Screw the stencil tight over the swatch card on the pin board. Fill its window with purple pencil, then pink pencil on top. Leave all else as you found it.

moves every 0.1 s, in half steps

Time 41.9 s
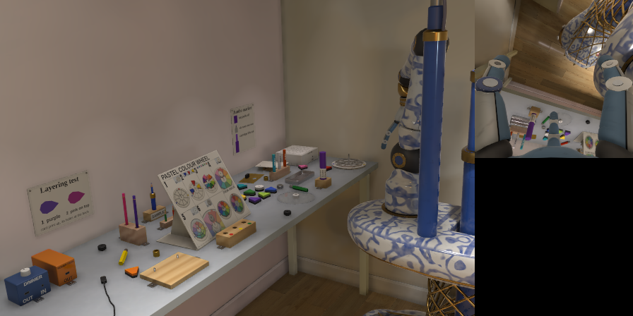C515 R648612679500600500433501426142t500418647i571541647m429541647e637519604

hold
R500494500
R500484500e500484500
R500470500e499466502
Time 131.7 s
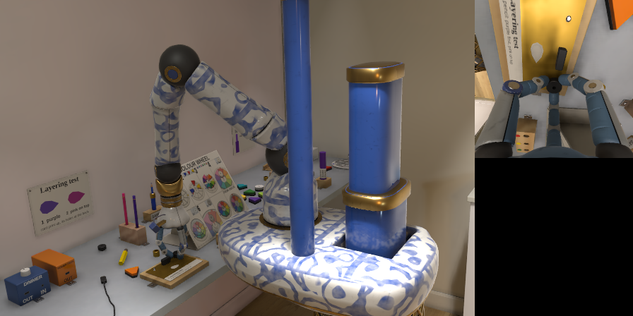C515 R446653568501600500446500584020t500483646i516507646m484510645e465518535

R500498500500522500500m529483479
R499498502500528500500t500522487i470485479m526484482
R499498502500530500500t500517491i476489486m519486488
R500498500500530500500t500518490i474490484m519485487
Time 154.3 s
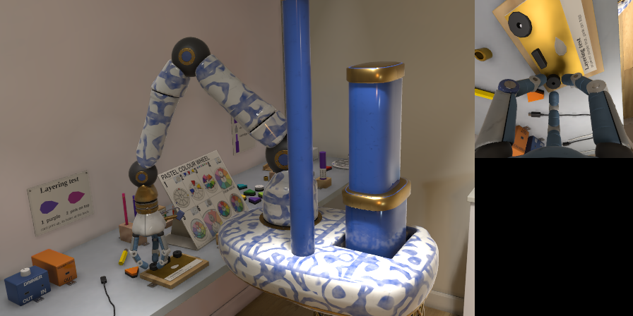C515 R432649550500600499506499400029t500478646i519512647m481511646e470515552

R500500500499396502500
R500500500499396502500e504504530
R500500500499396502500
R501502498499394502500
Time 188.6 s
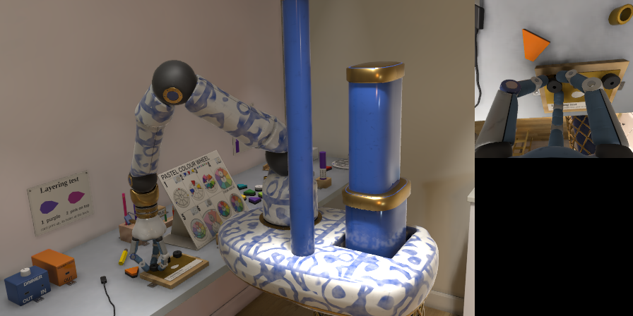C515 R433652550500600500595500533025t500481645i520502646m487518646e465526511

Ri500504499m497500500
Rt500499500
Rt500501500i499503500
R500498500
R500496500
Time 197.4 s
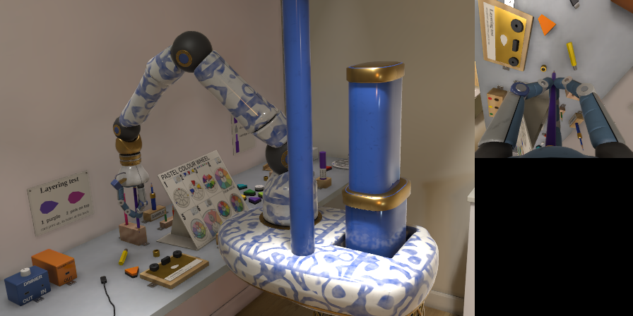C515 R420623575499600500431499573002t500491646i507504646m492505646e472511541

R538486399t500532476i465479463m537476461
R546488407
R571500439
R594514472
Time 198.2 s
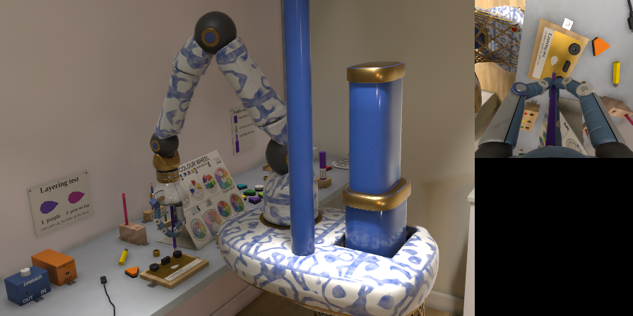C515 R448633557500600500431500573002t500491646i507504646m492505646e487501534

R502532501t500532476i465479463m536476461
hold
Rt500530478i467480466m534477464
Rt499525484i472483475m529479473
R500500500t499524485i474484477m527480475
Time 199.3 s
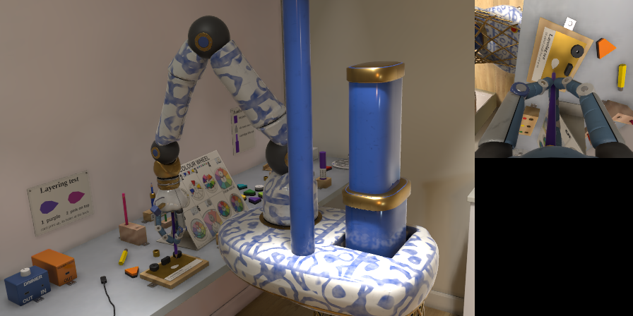C515 R447636556500600500431500573002t500490647i507504646m492504647e483504534

R499508493
R499506493
R500506491
R500508491
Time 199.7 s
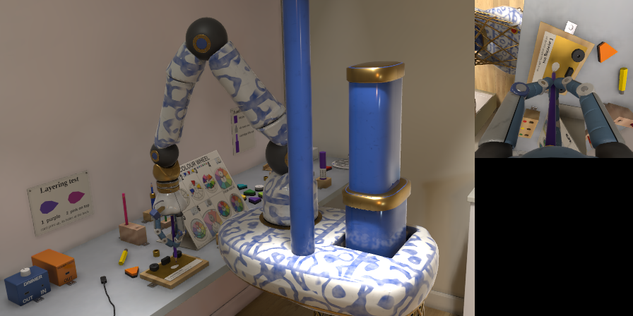C515 R447638554500600500431500573002t500490647i507504646m492504647e482504534

R499508493
R500506496
R500506496
R500508496
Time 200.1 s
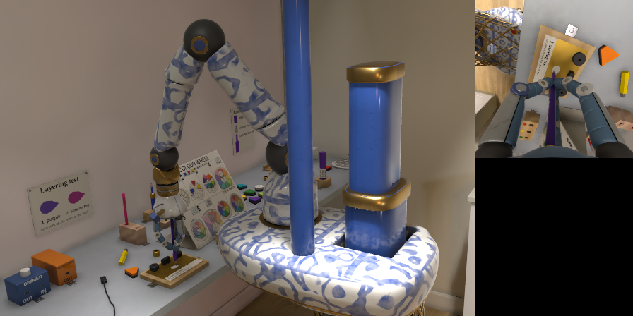C515 R447640553500600500431500573002t500490647i507504646m492504647e481505534

R499510497
R500510500
R500510500
R500500500t499529480i469481470m532477468
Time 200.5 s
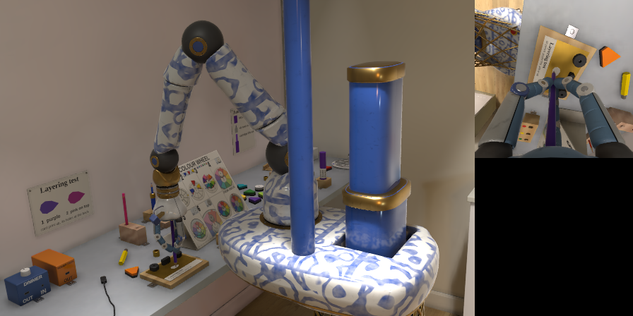C515 R447641553500600500431500573002t500490647i507504646m492504646e479506534

Rt499529480
Rt499529480
Rt499529480i470481471
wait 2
R501502494t499531477i467480466m535476463
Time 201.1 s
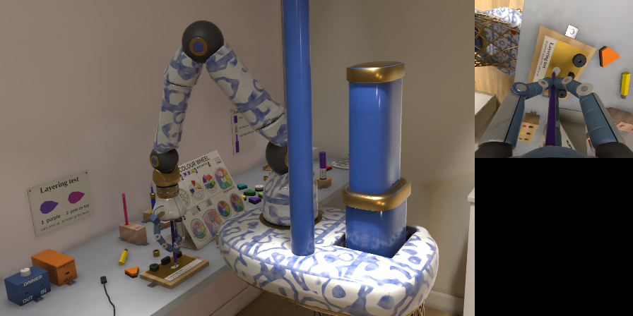C515 R447641553500600500431500573002t500490647i507504646m492504646e480506534

R500502489t499527482i472483474m530478471
R503502497t499527481i471482473
R509502510t499530479i469481469m534477466
R510502513t499533476i466479464m536476461
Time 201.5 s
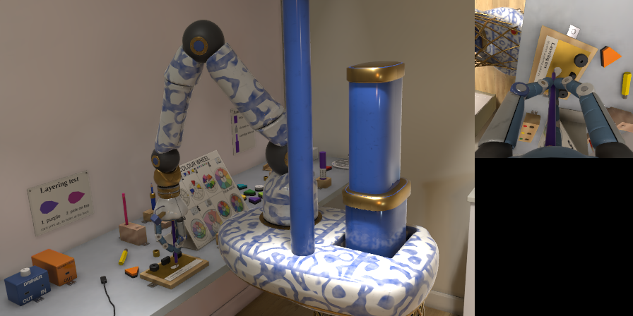C515 R448641553500600500431500573002t500490647i507504646m492504646e480506534

Rt499533475
R494502493t499532475
R487502481t499532476
R488502484
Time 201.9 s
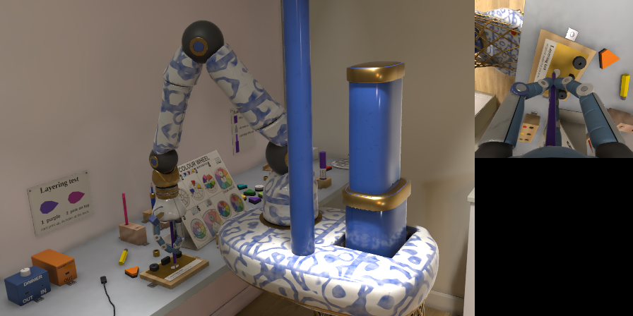C515 R446641551500600500431500573002t500491646i507504646m492504646e480506533

R495502496
R508502512500500500500
R517502525
R514502522
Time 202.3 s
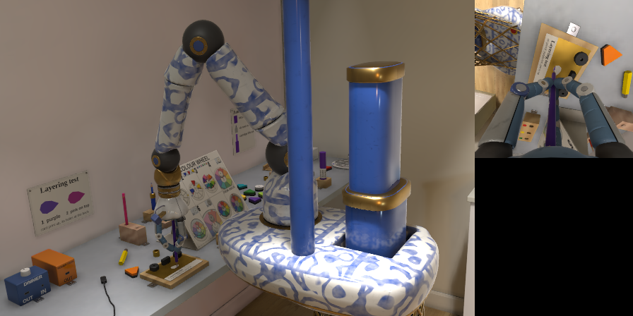C515 R448641554500600500431500573002t500491646i507504646m492504646e480506534

hold
R490502487
R480502471
R484502477
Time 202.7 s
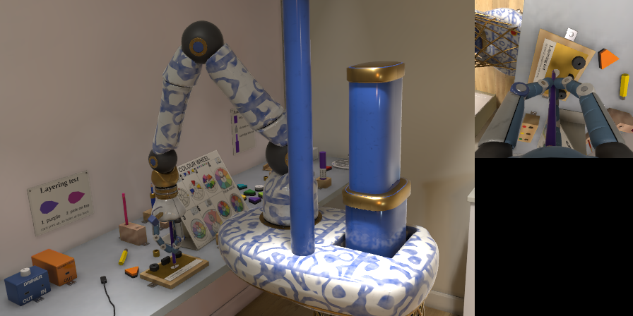C515 R446641551500600500431500573002t500491646i507504646m492504646e479506533

R493502495t499532476i466479465m536475460
R510502517t499532476
R523502532t499532476
R519502526t499532476
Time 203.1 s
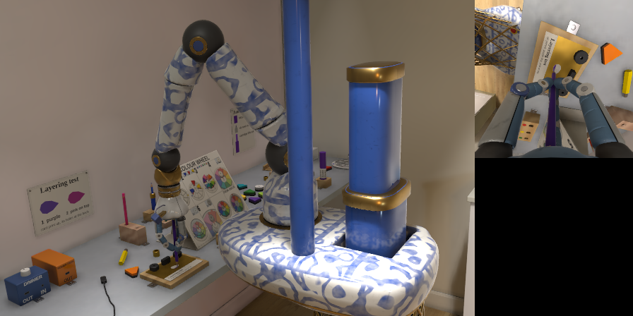C515 R448641555500600500431500573002t500491646i507504646m492504646e480506535

R506502507t499532476
R488502482t499532476
R477502468t499532476
R481502474t499532476
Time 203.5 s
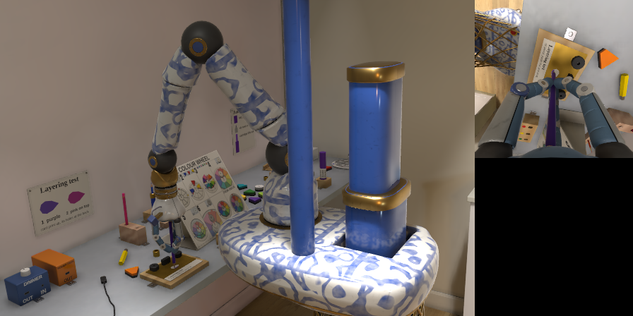C515 R445641551500600500431500573002t500491646i507504646m492504646e479506533

R493502495t499532476i467480465
R513502521t499532476m536475461
R526502536t499532476m536475460
R521502527t499532476
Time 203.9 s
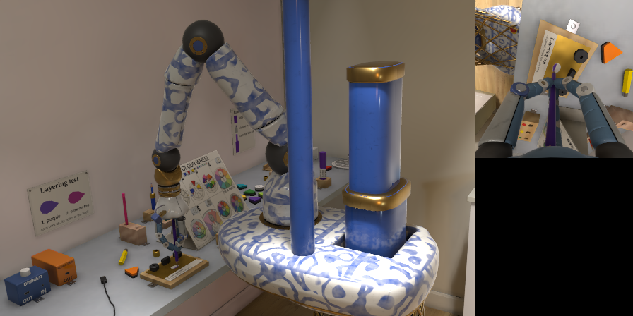C515 R448641556500600500431500573002t500491646i507504646m492504646e480506535

Rt499532476
Rt498532476
Rt498532477
Rt498532476
R503502503t498532476
R500504500t498532476i467479466
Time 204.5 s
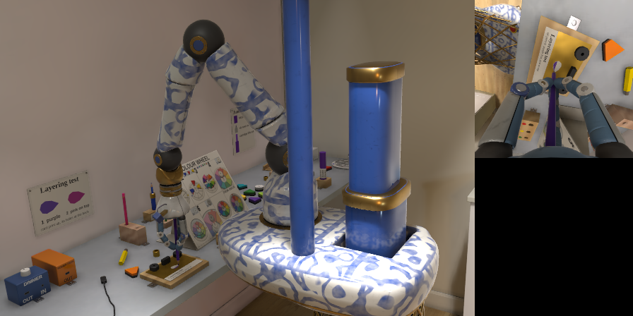C515 R449641556499600500431500573002t500491646i507504646m492504646e480505537

R487504481t498532476
R473504462t498532476
R479504469t498532476m536475461
R492504492t498532476
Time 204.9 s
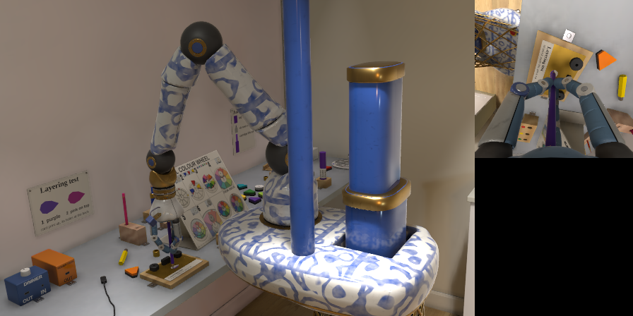C515 R445641551500600500431500573002t500491646i507504646m492504646e479507532

R514504522t498532476
R528502541t498532476i467480466m536475459
R523502532t498532476
R507504510t498532476
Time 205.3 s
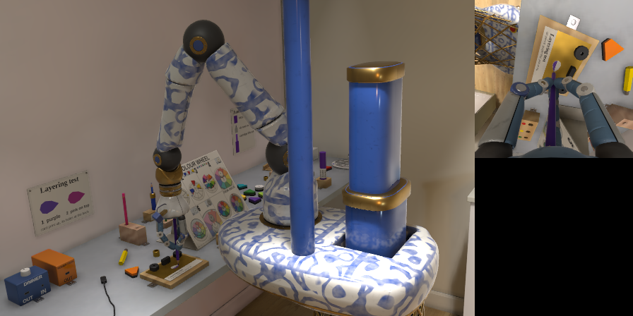C515 R448641557499600500431500573002t500491646i507504646m492504646e480506537

R485504480t498532476m536475460
R470504458t498532476m536475461
R475504467t498532476
R492504492t498532477
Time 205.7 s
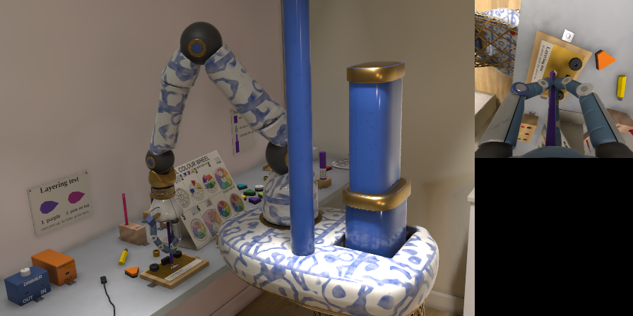C515 R444641551500600500431500573002t500491646i507504646m492504646e479507532

R515502524t498532477
R531502542t498532476m536475460
R525504533t498532476m536475459
R507504510t498532476
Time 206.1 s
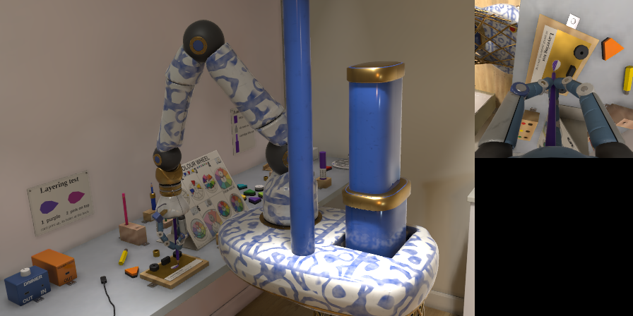C515 R448641557500600500431500573002t500490646i507504646m492504646e480506537

R483504479t498532476i467480467
R469504458t498532476m536475461
R476504465t498532476i468480467
R492504492t498532476e495504487
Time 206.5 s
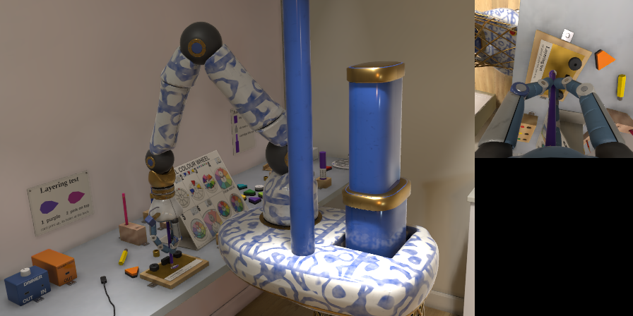C515 R444641551500600500431500573002t500491646i507504646m492504646e479507533

R514502524t498532476e500500511
R530504542t498532476m536475459
R523504532t498532476
R506502507t498532476
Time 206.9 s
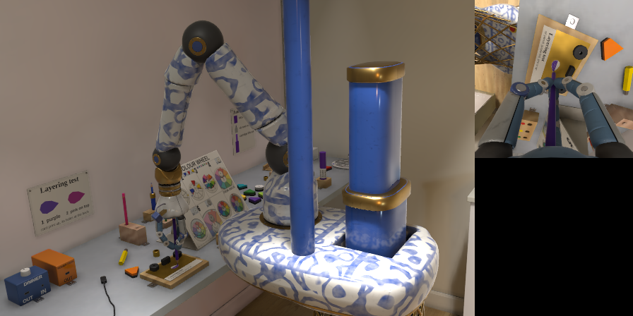C515 R448641557500600499431500573002t500490646i507504646m492504646e479506536

R483504479t498532476
R471504463t498532476m536475461
R476504470t498532476
R492504492t498532476
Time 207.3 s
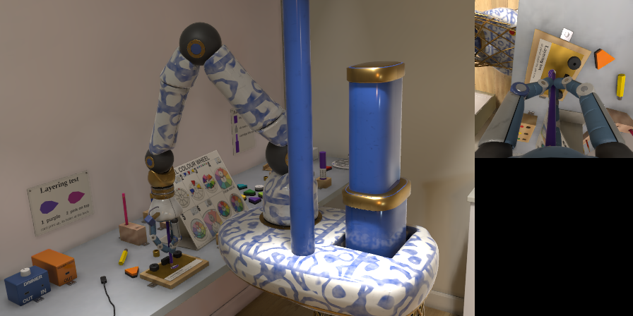C515 R444641552500600500431500573002t500490646i507504646m492504646e478507532

R515504520t498532476
R528502536t498532476
R520502529t498532476m536475459
R503504508t498532476
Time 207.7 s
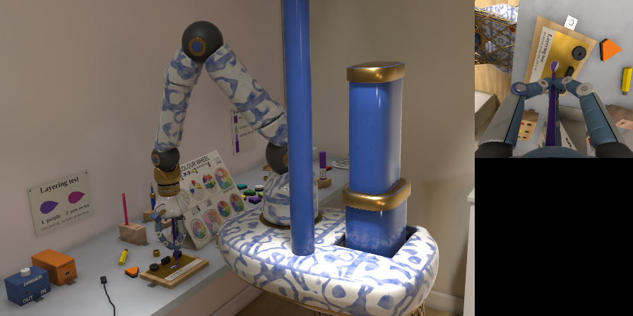C515 R447641557500600500431500573002t500490646i507504646m492504646e479506536

R484504482t498532476
R473504466t498532476i468480468m536475461
R479504473t498532476
R494504493t498532476
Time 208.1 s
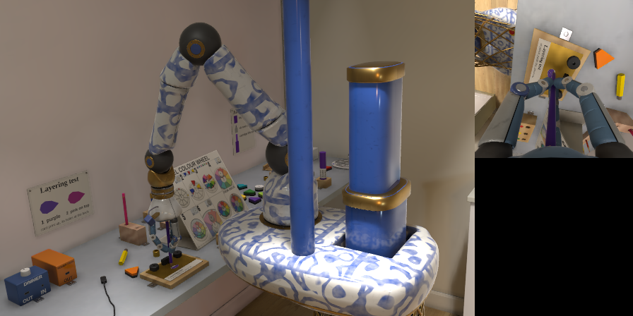C515 R444641552500600500431500573002t500490646i507504646m492504646e478507532

R514504517t498532476
R525504533t498532476m536475460
R517502525t498532476m536475459
R504504506t498532476
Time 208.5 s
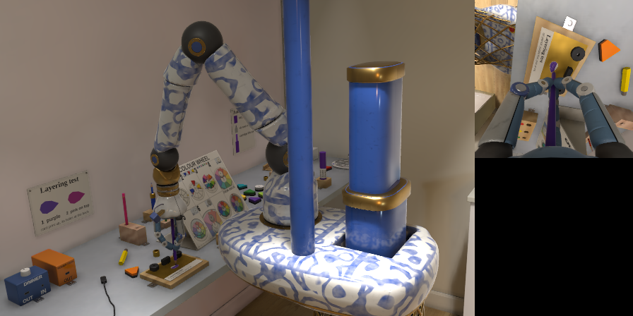C515 R447641557500600500431500573002t500490646i507503646m492504646e479506536

R488504484t498532476
R476504470t498532476m535475461
R480504476t498532476
R493504495t498532476
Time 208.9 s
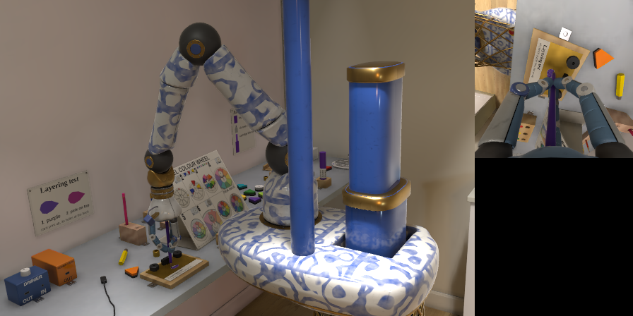C515 R443641553500600500431500573002t500490646i507504646m492504646e478507533

R512504516t498532476
R522504529t498532476m536475459
R518502523t498532476
Rt498532476
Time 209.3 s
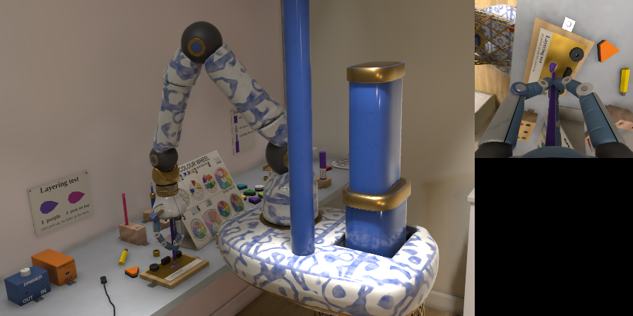C515 R446641557500600500431500573002t500490646i507503646m492504646e479506536

Rt498532476m536475459
Rt498532476
Rt498532476
R499504502t498532476
R496504498t498532476
R487504485t498532476i468481469
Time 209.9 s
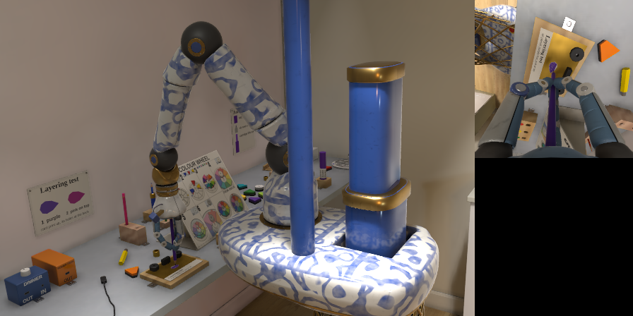C515 R446641556500600500431500573002t500490646i507503646m492504646e479506536

R479504473t498532476m535475461
R485504480t498532476
R497504497t498532476
R510504513t498532476
